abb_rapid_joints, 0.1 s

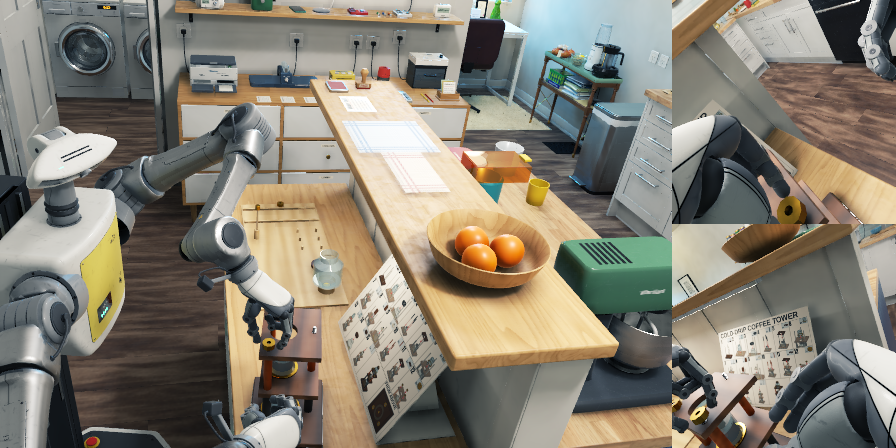R joints 20 69 3 88 -53 78 -169, 524 -361 1090, -29 82 -50, 94 33 0, 19, tips 16 33 134, 25 69 135, 6 68 135, -11 69 131. L joints 123 27 -89 114 80 -71 106, 510 -180 1080, -1 0 -100, -98 21 1, 18, tips 15 -27 134, 16 -75 136, 7 -47 79, -11 -43 71. Torso joints 641. Base. Camera 590 -1080 1888, 3 86 -50, 100 1 8
T_ROB_R: MoveAbsJ [20.2,69.0,3.0,88.1,-52.6,77.5,-168.9], vmax, fine, tool0;
T_ROB_R: g_MoveTo 19.2;
T_ROB_R: Set_thumb [15.7,33.1,134.1];
T_ROB_R: Set_index [24.8,68.6,135.5];
T_ROB_R: Set_middle [6.5,68.2,134.9];
T_ROB_R: Set_ring [-11.3,69.3,131.4];
T_ROB_L: MoveAbsJ [123.1,26.5,-89.1,114.1,79.5,-71.4,106.4], vmax, fine, tool0;
T_ROB_L: g_MoveTo 17.9;
T_ROB_L: Set_thumb [14.6,-26.6,134.5];
T_ROB_L: Set_index [16.1,-74.6,135.7];
T_ROB_L: Set_middle [6.8,-46.8,79.4];
T_ROB_L: Set_ring [-10.6,-43.5,70.9];
Set_torso [641.0];
Set_base [0.0,0.0,0.0];

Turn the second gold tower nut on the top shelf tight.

T_ROB_R: MoveAbsJ [20.2,69.0,2.9,88.2,-52.7,77.4,-168.8], vmax, fine, tool0;
T_ROB_R: g_MoveTo 19.3;
T_ROB_R: Set_thumb [16.0,32.8,134.2];
T_ROB_R: Set_index [24.6,68.5,135.7];
T_ROB_R: Set_middle [6.5,68.4,135.0];
T_ROB_R: Set_ring [-11.3,69.4,131.4];
T_ROB_L: MoveAbsJ [128.0,19.5,-90.4,107.2,90.3,-83.2,125.6], vmax, fine, tool0;
T_ROB_L: g_MoveTo 18.0;
T_ROB_L: Set_thumb [14.9,-26.6,134.5];
T_ROB_L: Set_index [16.0,-74.1,135.6];
T_ROB_L: Set_middle [6.9,-46.9,80.4];
T_ROB_L: Set_ring [-10.6,-43.7,70.6];
